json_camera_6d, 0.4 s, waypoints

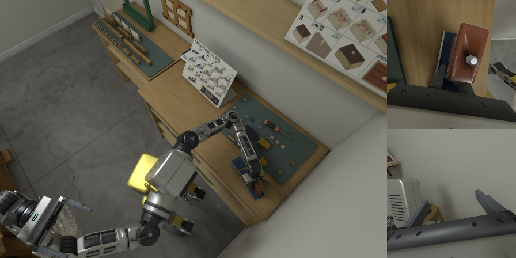R -321 280 601, 93 36 1, -31 82 -48, 110. L 341 314 1271, 16 61 77, -89 42 -15, 30. Base. Camera 1321, -7 -46 -88
{"right": {"position": [-0.321, 0.280, 0.601], "rotation": [0.183, -0.448, -0.875, -0.306, 0.820, -0.484], "gripper": 0.110}, "left": {"position": [0.341, 0.314, 1.271], "rotation": [0.418, 0.667, -0.616, -0.894, 0.423, -0.148], "gripper": 0.030}, "base": [0.000, 0.000, 0.000]}

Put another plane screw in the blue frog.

{"right": {"position": [-0.321, 0.280, 0.601], "rotation": [0.183, -0.449, -0.875, -0.306, 0.820, -0.484], "gripper": 0.110}, "left": {"position": [0.340, 0.292, 1.237], "rotation": [0.396, 0.678, -0.619, -0.905, 0.403, -0.137], "gripper": 0.030}, "base": [0.000, 0.000, 0.000]}
